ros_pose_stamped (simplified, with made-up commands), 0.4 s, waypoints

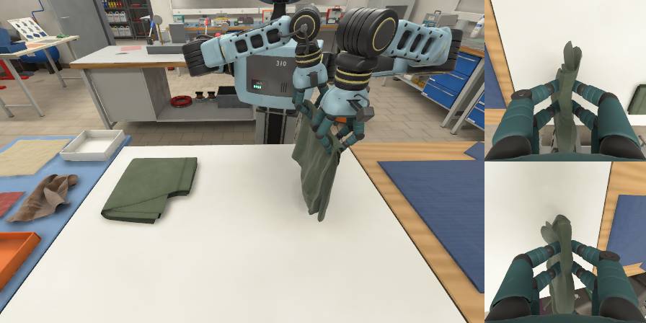R 329 176 292, -8 23 -97, -34 91 25, 3, tips 18 -9 128, 19 11 129, -19 12 129, -19 -9 128. L 486 236 292, 0 0 -100, 35 -94 0, 3, tips 18 10 128, 19 -9 128, -19 -10 129, -19 10 129. Base. Camera 938 186 571, -73 -27 -62, -34 94 -1
right_pose: {position: {x: 0.3295, y: 0.1764, z: 0.2920}, orientation: {x: 0.177, y: -0.976, z: -0.124, w: 0.020}}
right_gripper: {position: 0.0033}
right_thumb: {thumb_x: 0.0181, thumb_y: -0.0089, thumb_z: 0.1277}
right_index: {index_x: 0.0186, index_y: 0.0106, index_z: 0.1288}
right_middle: {middle_x: -0.0186, middle_y: 0.0117, middle_z: 0.1294}
right_ring: {ring_x: -0.0186, ring_y: -0.0091, ring_z: 0.1282}
left_pose: {position: {x: 0.4862, y: 0.2360, z: 0.2915}, orientation: {x: 0.984, y: 0.178, z: 0.002, w: 0.002}}
left_gripper: {position: 0.0030}
left_thumb: {thumb_x: 0.0183, thumb_y: 0.0099, thumb_z: 0.1281}
left_index: {index_x: 0.0186, index_y: -0.0093, index_z: 0.1282}
left_middle: {middle_x: -0.0186, middle_y: -0.0096, middle_z: 0.1285}
left_ring: {ring_x: -0.0186, ring_y: 0.0103, ring_z: 0.1287}
base: {forward: 0.0000, left: 0.0000, turn_left: 0.000}

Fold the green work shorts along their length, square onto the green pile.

right_pose: {position: {x: 0.3060, y: 0.1803, z: 0.3020}, orientation: {x: 0.177, y: -0.975, z: -0.135, w: 0.021}}
right_gripper: {position: 0.0000}
right_thumb: {thumb_x: 0.0182, thumb_y: 0.0163, thumb_z: 0.1120}
right_index: {index_x: 0.0186, index_y: -0.0284, index_z: 0.0981}
right_middle: {middle_x: -0.0186, middle_y: -0.0285, middle_z: 0.0973}
right_ring: {ring_x: -0.0186, ring_y: 0.0283, ring_z: 0.0984}
left_pose: {position: {x: 0.4629, y: 0.2383, z: 0.3024}, orientation: {x: 0.984, y: 0.179, z: 0.000, w: 0.001}}
left_gripper: {position: 0.0000}
left_thumb: {thumb_x: 0.0186, thumb_y: -0.0161, thumb_z: 0.1116}
left_index: {index_x: 0.0186, index_y: 0.0273, index_z: 0.0984}
left_middle: {middle_x: -0.0186, middle_y: 0.0277, middle_z: 0.0987}
left_ring: {ring_x: -0.0186, ring_y: -0.0273, ring_z: 0.0988}
base: {forward: -0.0001, left: 0.0001, turn_left: 0.000}
